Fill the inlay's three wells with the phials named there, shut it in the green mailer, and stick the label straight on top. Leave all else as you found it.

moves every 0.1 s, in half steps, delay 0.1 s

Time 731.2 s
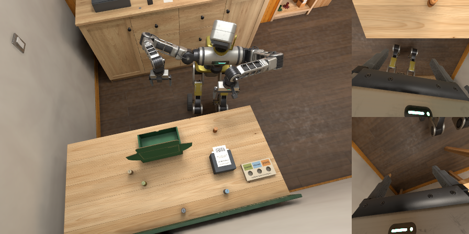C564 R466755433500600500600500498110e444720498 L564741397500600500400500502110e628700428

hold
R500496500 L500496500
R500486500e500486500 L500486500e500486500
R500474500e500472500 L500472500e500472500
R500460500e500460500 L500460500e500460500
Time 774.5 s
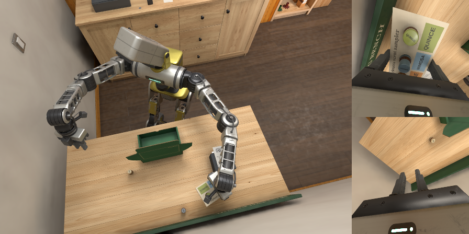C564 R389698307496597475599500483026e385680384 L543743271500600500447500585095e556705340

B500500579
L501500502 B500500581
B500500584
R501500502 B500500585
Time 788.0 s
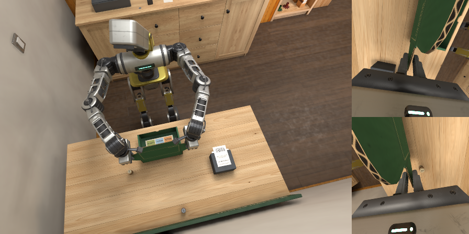C564 R433737308507600501521500402007e388700363 L505738323485599497479500598009e526702393

R500500500500500500497 L500500500500500500497
hold
R501500502500502500500 L501500502500498500497
R500500504500512500500 L499500506500486500500
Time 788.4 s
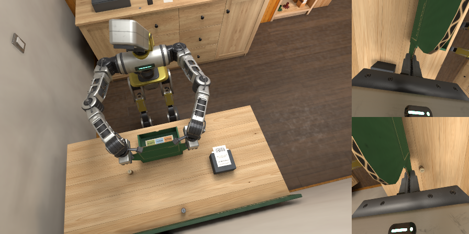C564 R433737307507600501520499402003e388700363 L506738323485599497479500598003e526702393

R499500510500526500497 L496500509500474500500e524502513
R498500513500538500500 L496500512500462500504e530498514
R499500514500544500500 L494500513500456500500e528506515
R502500515500548500504 L492500514500452500500e526506512
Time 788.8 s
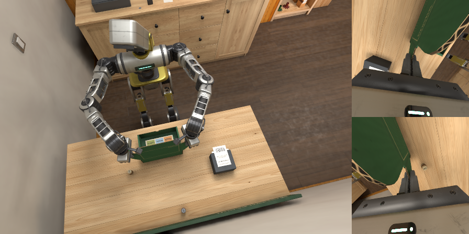C564 R433737309507600499500499400002e384701363 L505738325486599493459501591003e530703395

R502500515500550500500 L491500512498452501500e523506511
R505500516500550500500 L490500513498450501500e521502511
R505500516502548499500 L488502512500450500500e514500508
R507500515502548499500 L487500510500452500500e509500506
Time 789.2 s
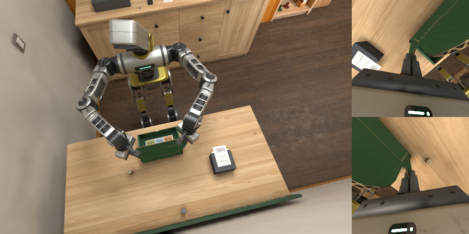C564 R434737313507600496465498406002e380701364 L503738328489599487430501571003e536704398

R508500514500548500500 L487500510500452500500e504500502
R508500514500548500500 L486500508498452501500e503502501
R510500513502548499500 L485500507501452502500e501498502
R512500512502548499500 L485500507498452501500
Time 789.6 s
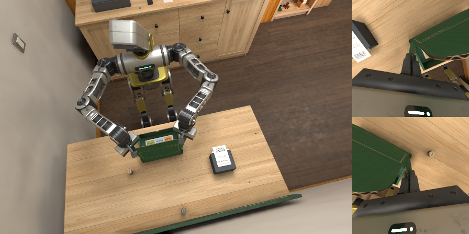C564 R435737316506600493435498424002e378702364 L501738330494599484410501543003e537704399

R512500512499548498500 L485502507498452501500
R512502516493548497500 L484502508494452501500
R512504519490546495500 L483504510488454500500
R511506521486544492500 L482508516484456501500
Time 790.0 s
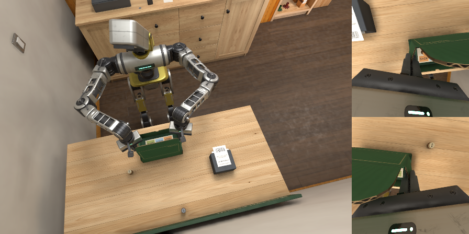C564 R437738318504599488413498451002e377701364 L497738331500598480400501509003e537704399

R509508523483544492500 L482508516479456501500
R507510524479540489500 L483512518478460502500
R506514525477534489500 L485514518472466501500
R501520528469520488500 L489520523466478498500e530508522
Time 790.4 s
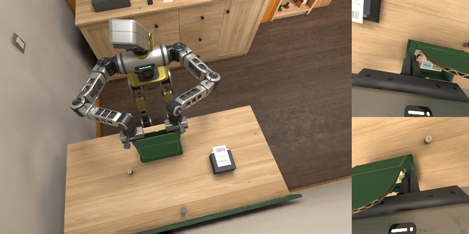C564 R439740323506596472402500480002e372702365 L494740335508593465402500478003e540705401

R497526533460508489500 L493526530458492493500
R493532535456502489500 L494532532454498491500
R492536533454500491500 L494536532454500491500
R493540530457500491500 L495538526456500489500
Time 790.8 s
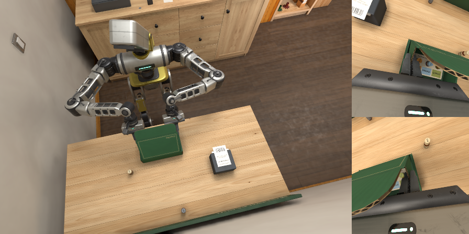C564 R438745330511582444401503485003e362706368 L492746341515577438404497473003e547709406

R494542525457500491500 L496540524456498489500
R496544521457500491500 L497542518456498489500
R497542518459500490500e498540504 L498540515457500491500e497530499
R499532514470500493500e510502496 L498530508468500494500e496534500
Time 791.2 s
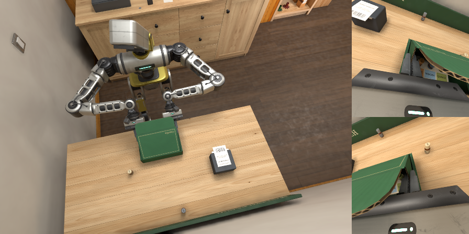C564 R437754335516558420402505483003e357715370 L491754346519551416403495475003e550718409

R504520510481500495500e522456486 L498516504481498495500
R515516512488498496500e555408478 L499512503486498497500
R504514507489498497500e581368483 L498510501488500496500
R496508500493498500500e562396495 L497506499492500498500
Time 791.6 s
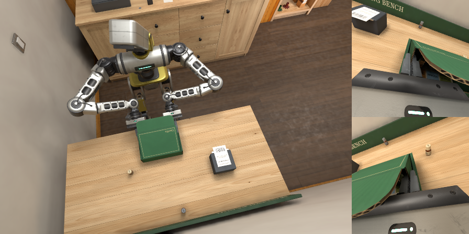C564 R438758337518544412402507483003e362708367 L491759348521537409403494475003e549724409

R493502497498500501521e527454502 L496500498499500498521
R498500497500500500500
hold
hold
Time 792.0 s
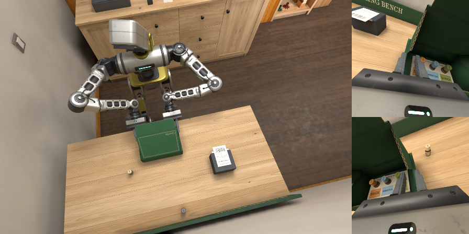C564 R437759337519542411402506482024e371695367 L490759347521535409403494476024e549725409

R498498501501500502500 L501498502
R495490515511500503500 L497492514511500503500
R493478530524500504500 L494482532525500506500
R493468542533500503500 L489474544533502508500
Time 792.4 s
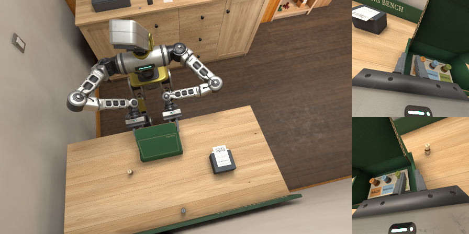C564 R436758339518547414402506483024e370693367 L490758349521540411403494475024e549725409

R492464545538502500500 L491474546535504511500
R491466536541504491500e448460537 L496486535539510518500
R492470526544508480500 L500500523539516525496
R493474516546510472500 L504510514540518531500
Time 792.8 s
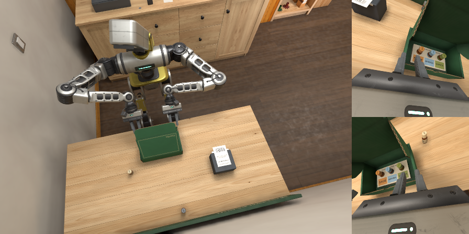C564 R434750347519569430402513487024e361685374 L488754358510564424403490478024e552719412

R494478513548510468500 L508516509539520537495
R493480507550510467500 L514516503538520542500
R493480504547508466500 L521512499534520545495
R494480499546508465500 L525506492529520548500
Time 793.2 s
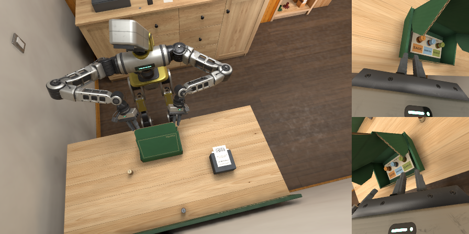C564 R433745349532583455407537503024e346686381 L491757359480581445406468486009e562718425

R492480495546508465500 L528500488524520551500
R490478492546506465500 L531494481519516554500
R491476489545504463500 L531490474516514556497
R492474486544504461500 L528488469510512558500
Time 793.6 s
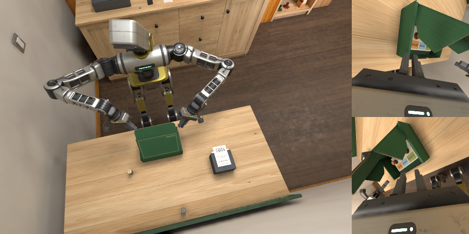C564 R431741348553583482420556523024e337693387 L497756356444574462423437490003e567720436

R491474482543506459500 L524486466507512557497
R490474480541506460500 L517488463505510558500e484540482
R491472477540504459500 L508492460501506556500
R493470476540504459500 L494506464500502542500
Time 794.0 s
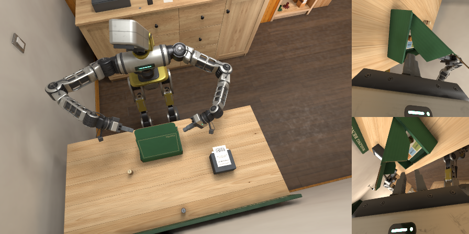C564 R429735344574567503439565545024e333701389 L502754348416545471455411491000e565728435

R492468475542504458503 L481516472501502528500
R493468474541504456500 L482514485501502516500
R494468471539506457500
R498468471538506458500e514520484 L500500500
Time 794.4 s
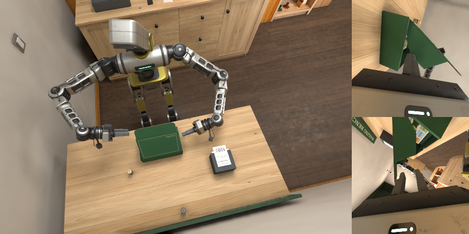C564 R428729338591537517462564567027e334707387 L500756343408529472472404491000e560736430

R503468470538504458500 L500498500
R514476477531504467500
R524482485523502476500
R519490493510502487500
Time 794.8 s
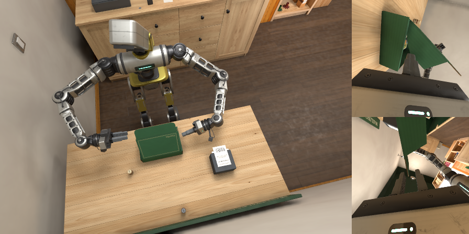C564 R429723333598508520479553582027e337712384 L500756343409529472472404491000e560736430

hold
hold
hold
hold
R522498505506502501500 L478516495
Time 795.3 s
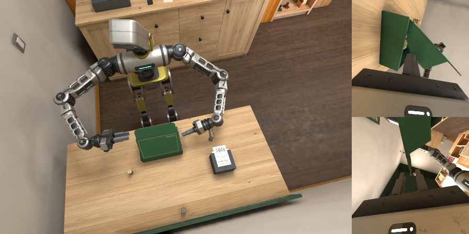C564 R431722332598503519482551584027e338713382 L500756343409529472472404491000e560736430

R546496509508502502500 L461530491500502500500
R553498510 L468538494
R545500508503500501493 L489536497
R526500505 L497522499
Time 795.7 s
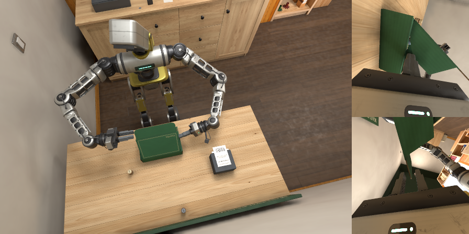C564 R438721334598503519482548586027e340713380 L494761342408529473472404492000e558739428

R510500501500500500493
hold
R501502497500500500495 L500516500
hold
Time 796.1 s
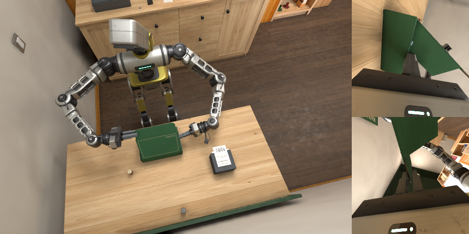C564 R442721335598503519482548586012e342713379 L494762342408528473473404492000e557740428

R499502498500500500497
hold
R499502498497500499500
R498504501487500498500
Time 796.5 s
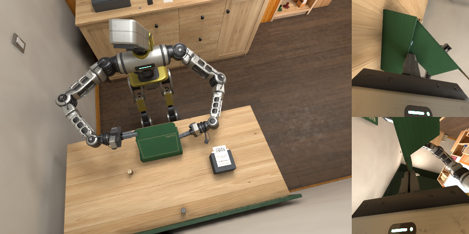C564 R442721335598503518482548586002e342714379 L494762342408527473474404492000e557740428

R499508506475500494500
R496510509463500492500
R497512511455500492500
R496514509453500492500
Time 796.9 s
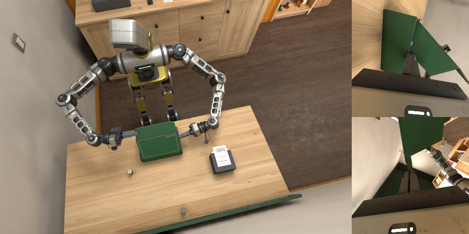C564 R442722336598503518484562577002e340715380 L494762342408527473474404492000e557740428

R496516509453500492500
R498518508453500492500
R497518507452500490500
R499520506450500491500
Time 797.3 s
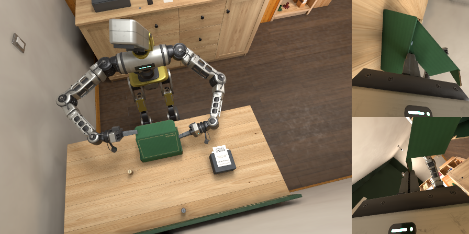C564 R441725339599502517490585551002e339719382 L494762342408527473474404492000e557740428

R498520504453500492500e498510504
R498520501453500492500
R498520501453500492500
R499522498451500493500
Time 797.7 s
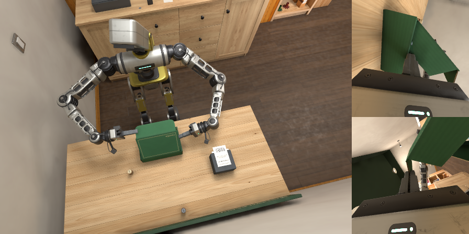C564 R441728340599500517496598519002e338722384 L494762342408527473474404492000e557740428

R499522498451500493500
R500520496453500492500
R500520493453500492500
R499520491453500492500
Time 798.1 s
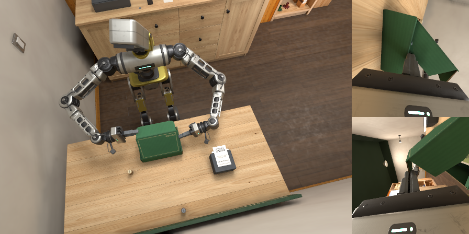C564 R441732341599499517503599484002e338726384 L494762342408527472474404492000e557740428

R499520491453502492500
R499518491460502492500
R501514490469502496500
R500508493482502497500
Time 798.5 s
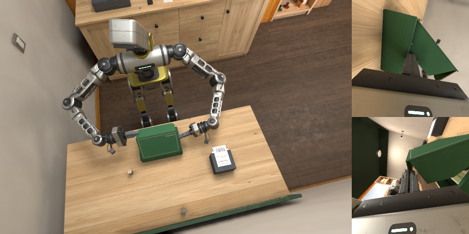C564 R441735340598498517510588453002e339730384 L494762342408527472474404492000e557740428

R500504496494502499512
R499498498503502501500
R496492500508500502500
R480494498508500502500
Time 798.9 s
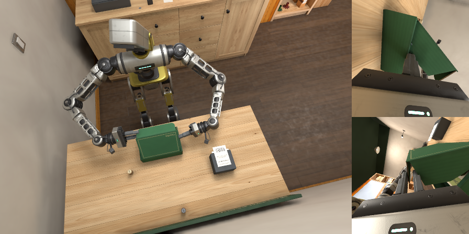C564 R441735340599498517511584447015e339731384 L494762342408527472474404492000e557740428

R464498494506500501500
R457500491506500501500
R460500489504500502526
R480498482494496501500e503490493
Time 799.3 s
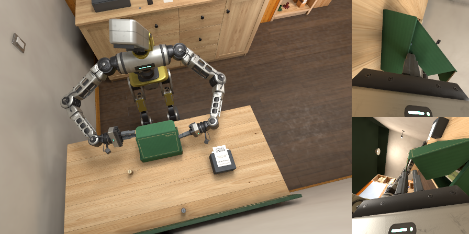C564 R435734339599498517510587451014e337729387 L494762342408527472474404492000e557740428

R497496469480492503540
R511494456470486504540
R511494449465484505540
R509496454470486504529
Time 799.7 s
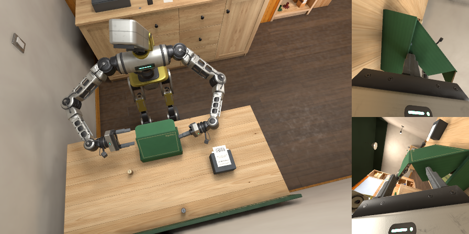C564 R433734333597503522511580441081e341728382 L494762342408527472474404492000e557740428

R507498465477490505500
R505500481488494503500
hold
hold
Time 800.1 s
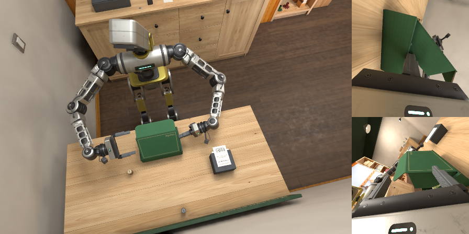C564 R434733326595510529515569429110e350726375 L494762342408527473474404492000e557740428

hold
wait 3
R500502496
hold
hold
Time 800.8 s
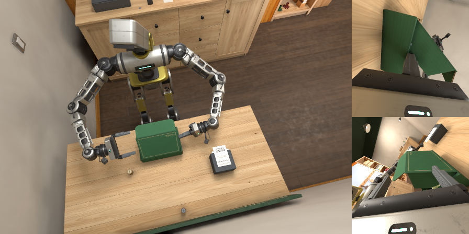C564 R434733326595510529515569430110e350726375 L494762342408527473474404492000e557740428

hold
R527506509493500500500
R550510521485500498500
R559512523487500498500
R549510519
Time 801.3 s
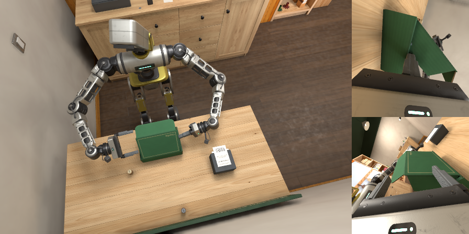C564 R439734328595511529515565426110e351727375 L494762342408527473474404492000e557740428

R529512517493500500500
R509516515487500498496
R497518514483500496500
R497518514483500496500
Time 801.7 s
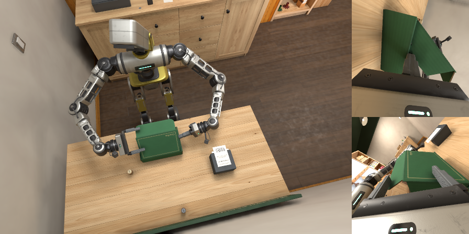C564 R446736332595512528516560421109e351729375 L494762342408527473474404492000e557740428

R498518513485500498500
R497518511483500499500
R497518511482498497500
R496516509482500497500e490500506
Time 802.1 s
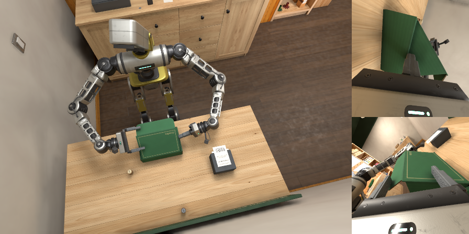C564 R445739335596512526517549414106e348731378 L494762342408527473474404492000e557740428

R498516508483500496497
R497514507483500496496
R499516506483500499500
R499516503483500499497
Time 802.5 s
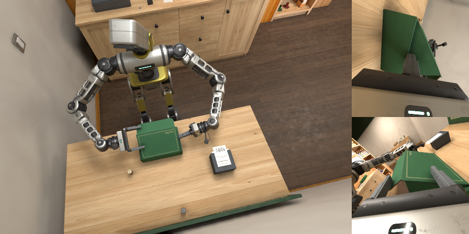C564 R445742338596512525519537409102e346732379 L494762342408527473474404492000e557740428

R500514500482500497500
R500514500482500497496
R500514500482500497500
R500514500482500497496
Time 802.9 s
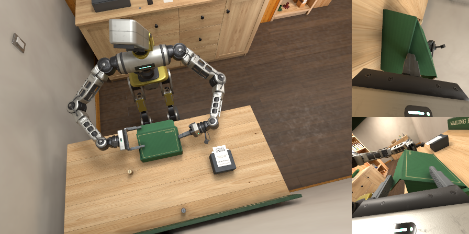C564 R444745339596514523519524405096e345734381 L494762342408527472474404492000e557740428

R499516498482500497500
R501514497482500497496
R500514496482500497500
R500514493482500497493
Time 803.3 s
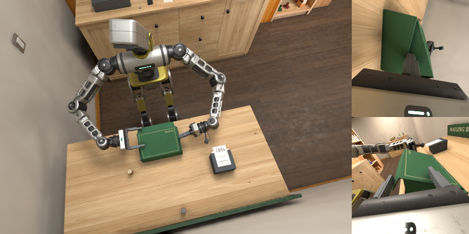C564 R444747339597514522520511403090e344735382 L494762342408527472474404492000e557740428

R501512490482502497500
R501512490482502497492
R501512490482500497500
R501512490485500498500
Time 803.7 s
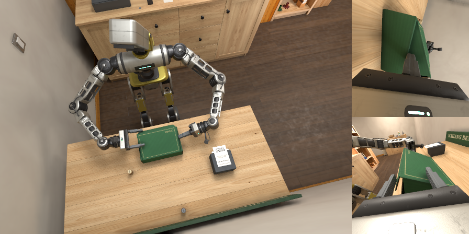C564 R444749339597514520520498402077e345737383 L494762342408527472474404492000e557740428

R502508492490502499500
hold
hold
R501502494500502500492
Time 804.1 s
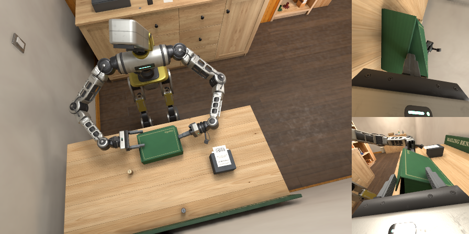C564 R444750338597514519521490403077e345738383 L494762342408527472474404492000e557740428

hold
hold
hold
R502504499498500501500
R501510502493500500500
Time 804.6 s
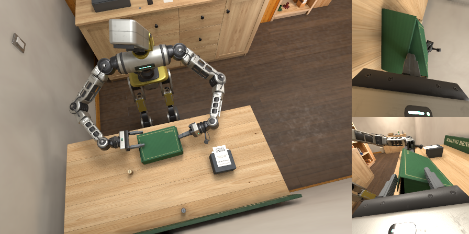C564 R444750338597514519520490403071e345738383 L494762342408527472474404493000e557740428

R500518504485500498500
R500522504482500497500
R500522504482500497500
R500522504482502497500
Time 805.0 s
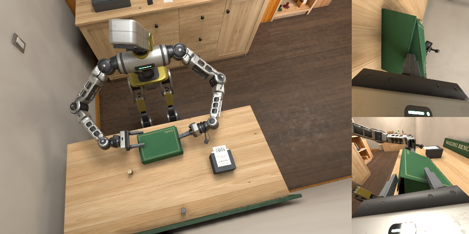C564 R444753339597514518520481404070e344740384 L494762342408527472474404493000e557740428

R500522504485502498500
R500518507496500500500
R499512510508500502511
R499508510511500503500
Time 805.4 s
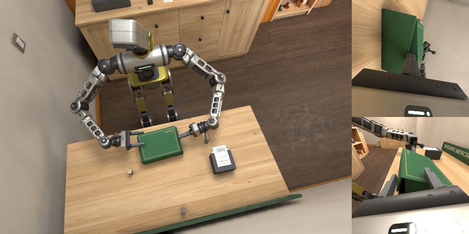C564 R444756340598513516519471406072e344742386 L494762342408527472474404493000e557740428

L501516502
hold
R502502499501500502500
R500508507511500503500
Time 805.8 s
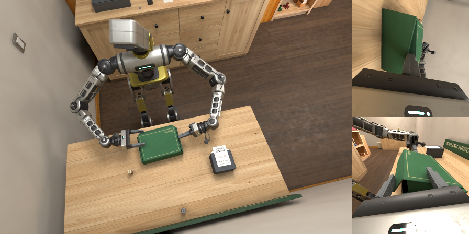C564 R444757342598514517520476405082e343742387 L494762342408527472474404493000e557740428

R499516514521500504514
R499522517526500505500
R497522511525500506507e496494500
R498526508522500505500
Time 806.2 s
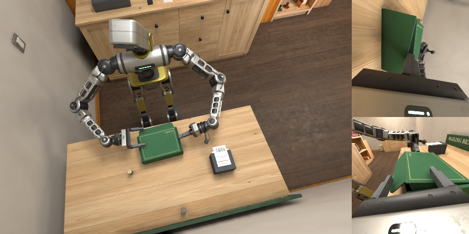C564 R443759344597514518520487403097e342742387 L494762342408527472474404493000e557740428

R498528504517500504500
R499526503512500504500
hold
hold
